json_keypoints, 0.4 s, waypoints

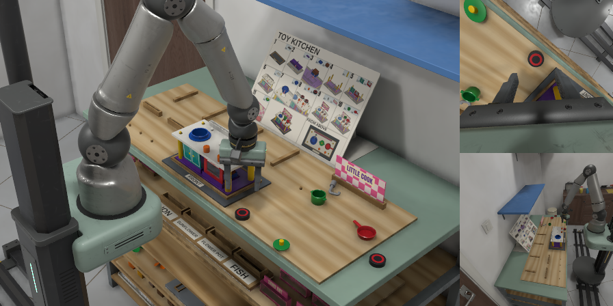R 345 -124 109, 1 0 -100, -69 73 0, 62. Base. Camera -540 -1154 1094, 53 65 -55, 77 -64 0
{"arm": {"points": [344.5, -124.7, 228.7, 373.4, -154.1, 108.8, 317.0, -94.3, 108.7]}, "base": [0.0, 0.0, 0.000]}

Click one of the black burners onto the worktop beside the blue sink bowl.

{"arm": {"points": [344.1, -126.1, 143.3, 373.1, -155.5, 23.3, 314.7, -97.7, 23.2]}, "base": [0.0, 0.1, 0.000]}
